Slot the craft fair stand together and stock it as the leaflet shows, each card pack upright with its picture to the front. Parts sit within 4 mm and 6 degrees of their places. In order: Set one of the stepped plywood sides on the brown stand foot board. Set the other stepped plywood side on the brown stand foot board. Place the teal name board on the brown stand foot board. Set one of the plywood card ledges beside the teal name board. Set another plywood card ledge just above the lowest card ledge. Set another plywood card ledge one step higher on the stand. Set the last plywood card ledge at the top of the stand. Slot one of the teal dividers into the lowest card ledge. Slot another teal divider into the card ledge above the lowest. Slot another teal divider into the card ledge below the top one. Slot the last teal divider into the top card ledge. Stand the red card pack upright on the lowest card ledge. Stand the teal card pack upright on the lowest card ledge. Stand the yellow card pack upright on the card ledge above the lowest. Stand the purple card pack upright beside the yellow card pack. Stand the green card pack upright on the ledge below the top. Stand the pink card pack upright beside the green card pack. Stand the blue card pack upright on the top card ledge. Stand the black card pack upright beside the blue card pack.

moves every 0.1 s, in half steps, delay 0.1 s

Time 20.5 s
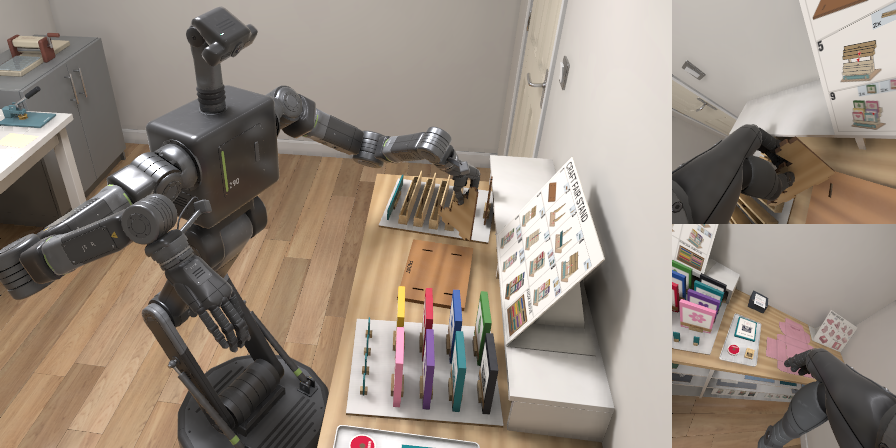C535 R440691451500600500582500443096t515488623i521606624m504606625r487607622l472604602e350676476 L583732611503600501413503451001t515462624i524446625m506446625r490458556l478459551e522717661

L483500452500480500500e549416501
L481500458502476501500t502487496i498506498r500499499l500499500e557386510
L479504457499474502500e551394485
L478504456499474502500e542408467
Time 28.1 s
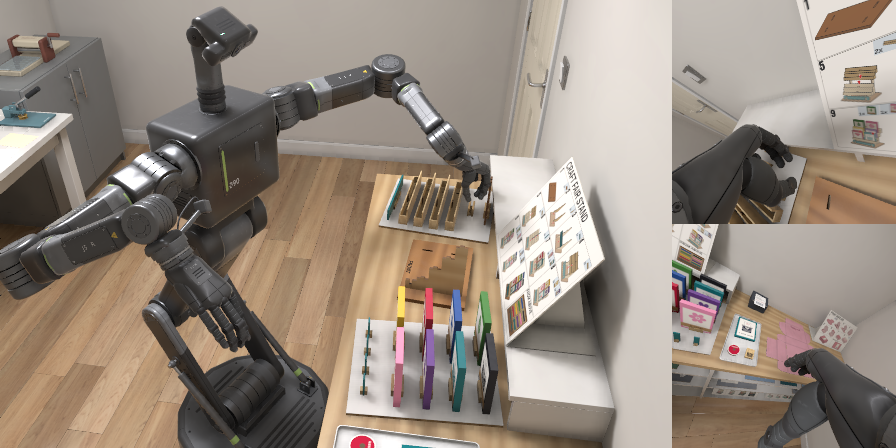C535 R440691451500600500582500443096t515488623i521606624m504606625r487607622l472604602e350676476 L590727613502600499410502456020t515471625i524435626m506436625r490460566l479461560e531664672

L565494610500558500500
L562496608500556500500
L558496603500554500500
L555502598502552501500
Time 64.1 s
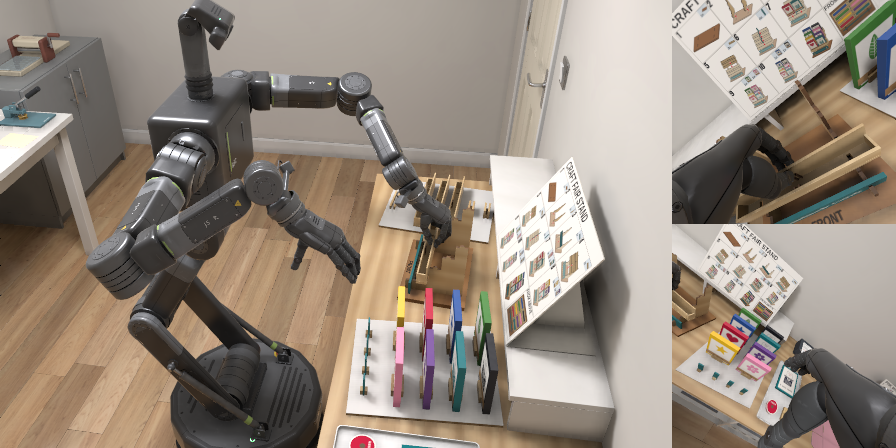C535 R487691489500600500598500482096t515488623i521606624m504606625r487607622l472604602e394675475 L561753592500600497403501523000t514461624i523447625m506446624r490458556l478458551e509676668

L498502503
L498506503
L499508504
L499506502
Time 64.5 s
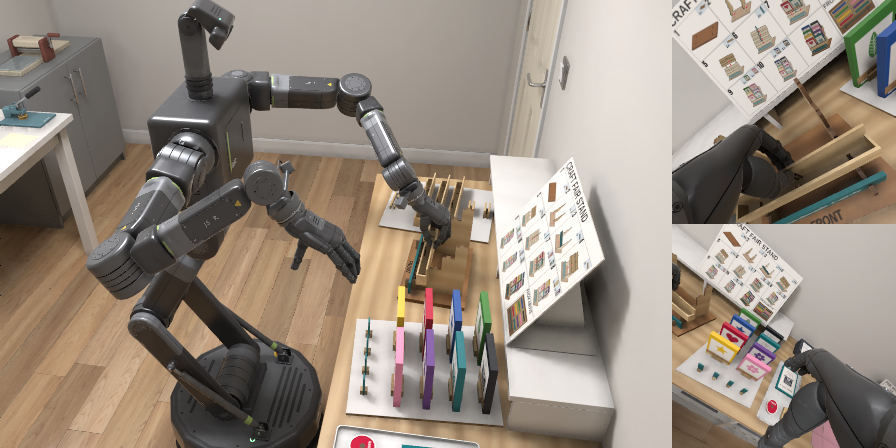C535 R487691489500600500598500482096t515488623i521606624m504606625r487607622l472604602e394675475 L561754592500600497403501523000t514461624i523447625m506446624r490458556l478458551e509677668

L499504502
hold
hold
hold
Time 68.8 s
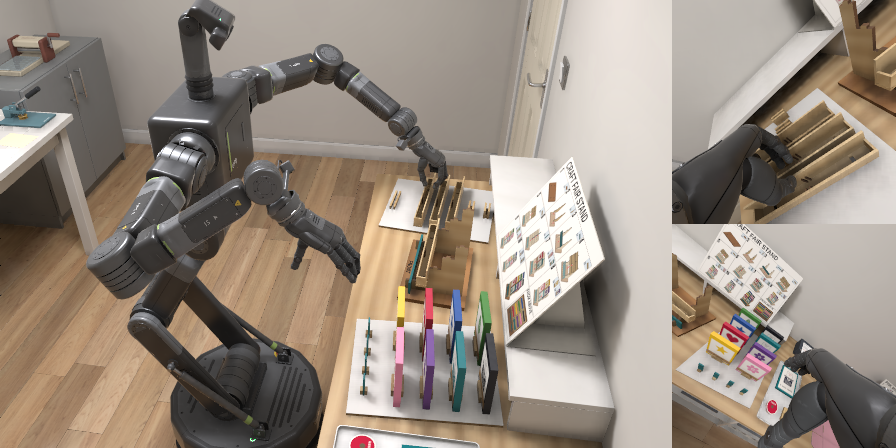C535 R487691489500600500598500482096t515488623i521606624m504606625r487607622l472604602e394676475 L571757676500600501405500530016t515469624i523438626m506438625r490460566l479461560e488673720

hold
hold
L498498499
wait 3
L500512500
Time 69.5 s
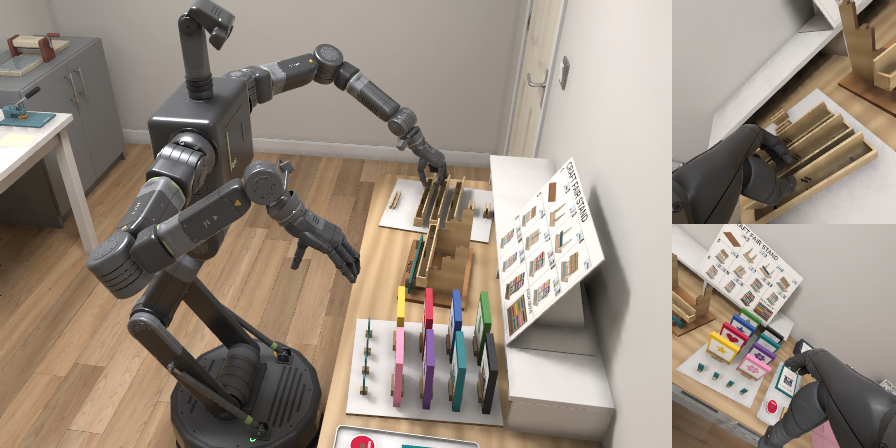C535 R487691489500600500598500482096t515488623i521606624m504606625r487607622l472604602e394676475 L571757676500600501405500530016t515469624i523438626m506438625r490460566l479461560e488673720

L502524501
L502532501498502499500
L502528501
L499526502
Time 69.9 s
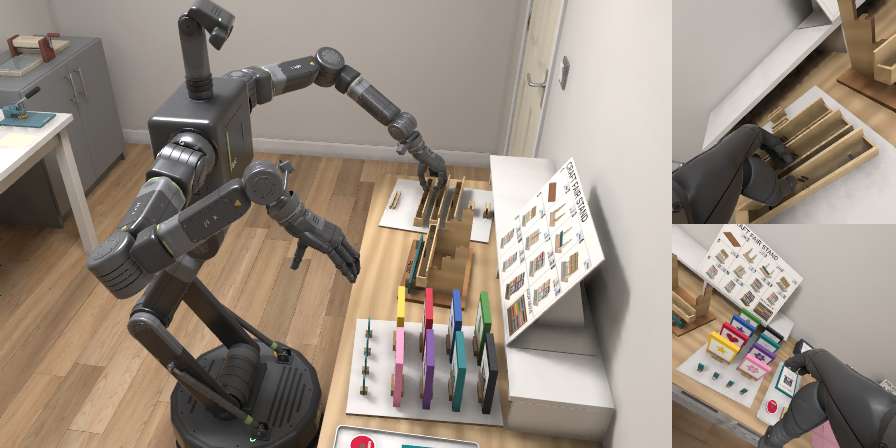C535 R487691489500600500598500482096t515488623i521606624m504606625r487607622l472604602e394676475 L571762676500600500405500531016t515469624i523438626m506438625r490460566l479461560e489675719

L497524500
L499516502
hold
hold
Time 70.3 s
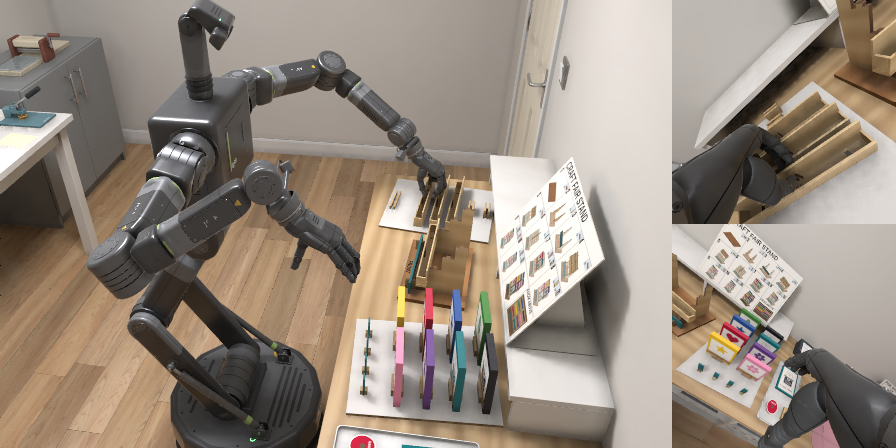C535 R487691489500600500598500482096t515488623i521606624m504606625r487607622l472604602e394676475 L571766676500600500405500531016t515469624i523438626m506438625r490460566l479461560e490678718

Lt500497500i500503500m500502501
Lt500495500i500506500m500504501
Lm500505500
Lt500495500i500506500m500506500
Lt500496500i500506500m500506500
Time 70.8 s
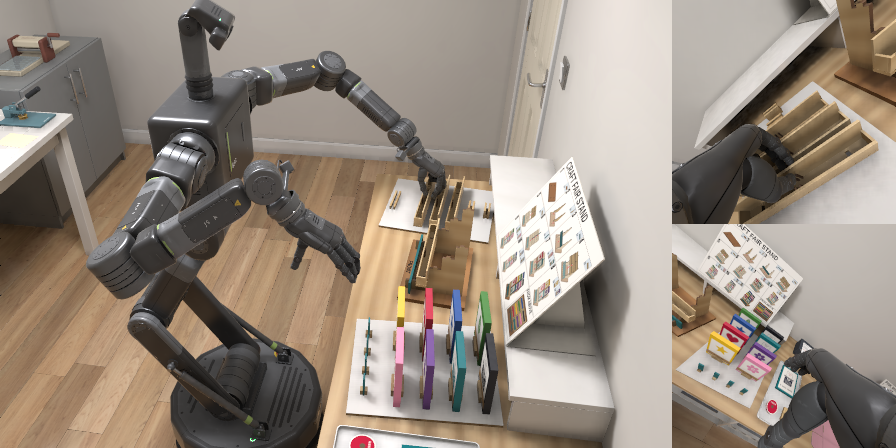C535 R487691489500600500598500482096t515488623i521606624m504606625r487607622l472604602e394676475 L571766676500600500405500531008t515465624i523442626m506441626r490460566l479461560e490678718

Lt500495500i500506500m500505500
Lt500498499i500504499
Lt500494498m500502498r500500499l500500499
Lt501489496i499504497m499504497r500500497l500500498
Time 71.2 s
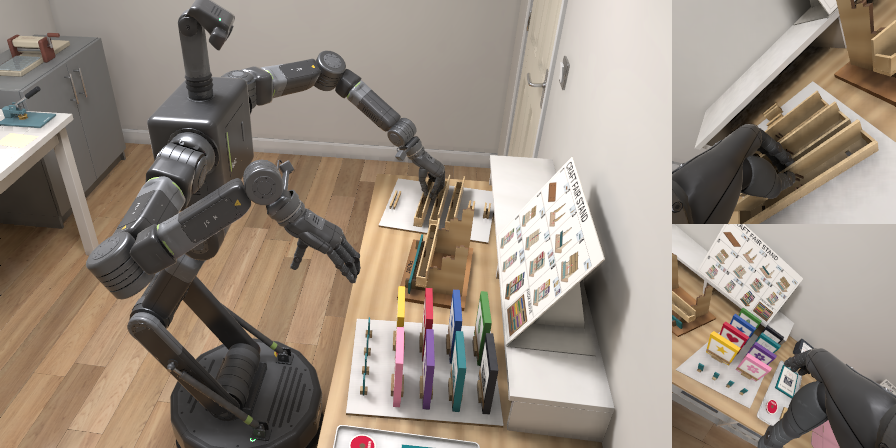C535 R487691489500600500598500482096t515488623i521606624m504606625r487607622l472604602e394676475 L571766676500600500405500531001t515463625i524447626m507447626r490460566l479461560e490678718

Lt501486495i498506497m499505497l500500497
Lr500500497
Li498507498r500500497l501499497
L497486500r500500497
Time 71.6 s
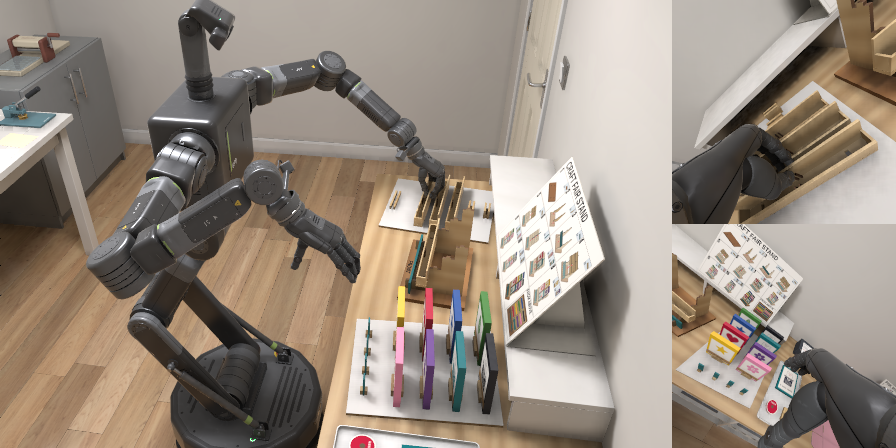C535 R487691489500600500598500482096t515488623i521606624m504606625r487607622l472604602e394676475 L571766676500600500405500531000t515461624i524447625m506447625r491460563l479461557e490678718

L497468500m500506497r500500497l501499498
L499440494r500500497l500500498e496468509
L499418482
L497410458r499499497l500500498
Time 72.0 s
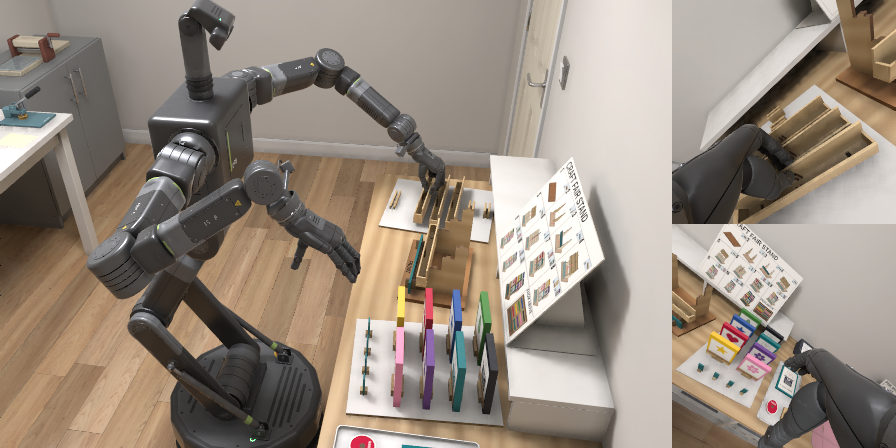C535 R487691489500600500598500482096t515488623i521606624m504606625r487607622l472604602e394676475 L571761676500600500405500531000t515461624i523447626m507447625r491460560l479460554e489675719

L493418432
L492436410500498500500
L490452396r500499499l500499499e530478460
L490460383e538478446
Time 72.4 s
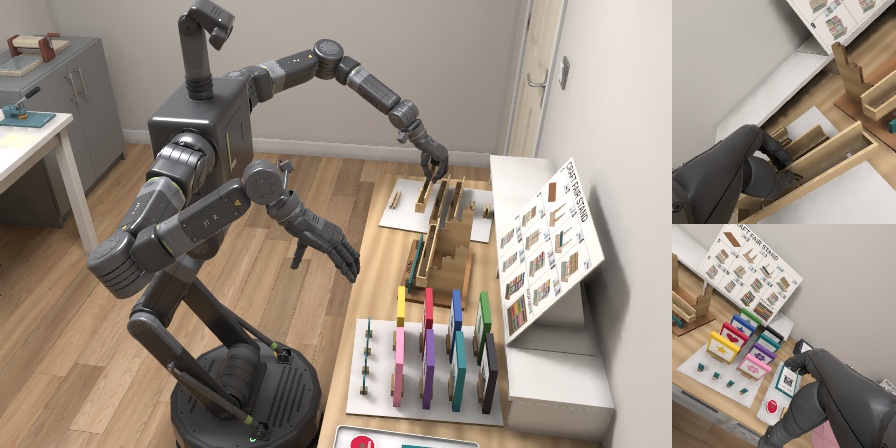C535 R487690489500600500598500482096t515488623i521606624m504606625r487607622l472604602e394676475 L571745664501600500405501530000t515461624i523447626m507447625r490460557l479460552e490668718

L489462374e542476434
L488462369r500498499l500499499e542482427
L488462369498498499500e541482418
L488462369e538482411
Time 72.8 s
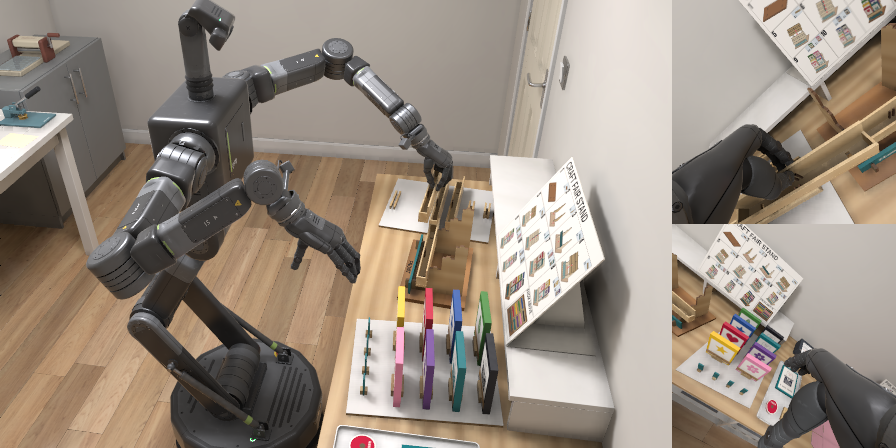C535 R487691489500600500598500482096t515488623i521606624m504606625r487607622l472604602e394676475 L569738640501600500405501530000t515461624i523447626m507447625r490458556l478459551e498664706

L488462372e534484408
L487462373500500497500e529486404
L488468382e522490407
L489474390500498497500e515490409
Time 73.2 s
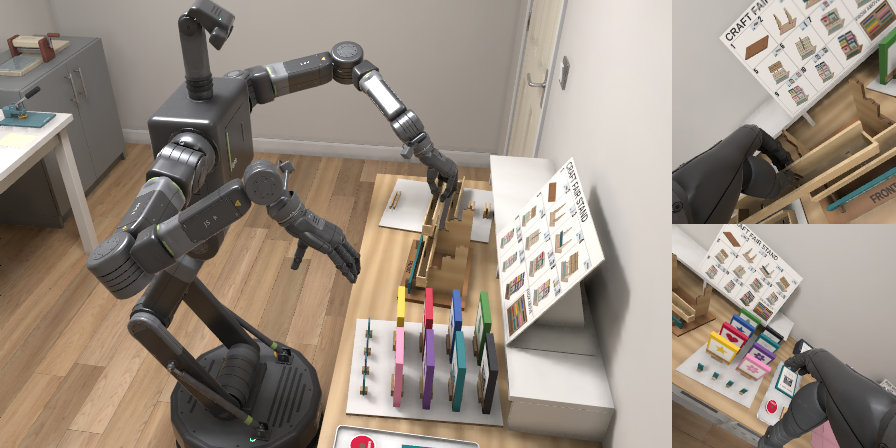C535 R487691489500600500598500482096t515488623i521606624m504606625r487607622l472604602e394676475 L567731613502600499404502529000t515461624i523447626m507447625r490457556l478458551e505661688

L490480396
L491504418
L493532455
L497540490498500499500
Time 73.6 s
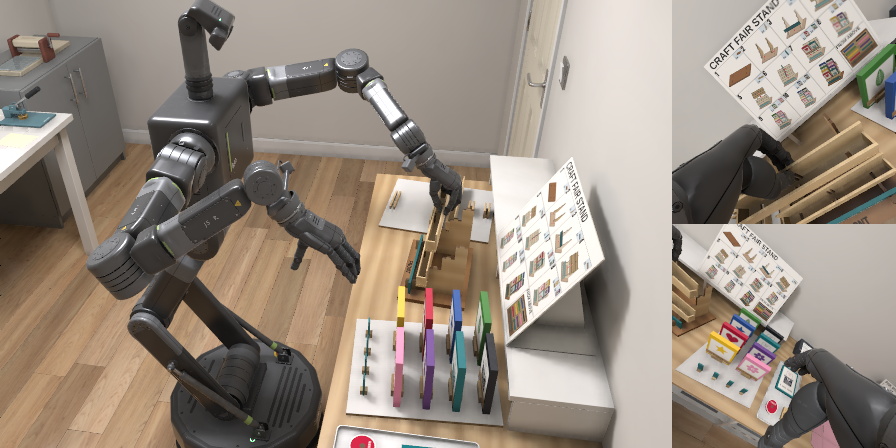C535 R487691488500600500598500482096t515488623i521606624m504606625r487607622l472604602e394676475 L566728592502600500404502528000t515461624i523447626m507447625r490457556l478458551e508661670

hold
hold
L498496503
hold
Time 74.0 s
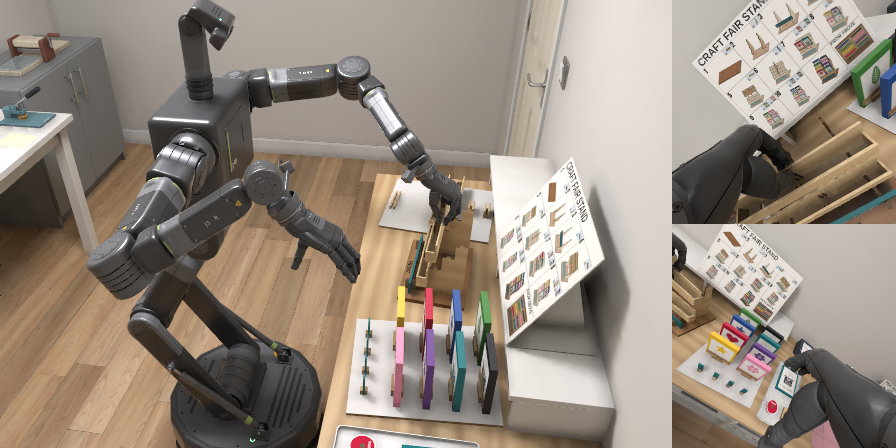C535 R487691489500600500598500482096t515488623i521606624m504606625r487607622l472604602e394675475 L566733591503600499404503528000t515461624i523447626m507447625r490457556l478458551e509664668

hold
hold
hold
hold
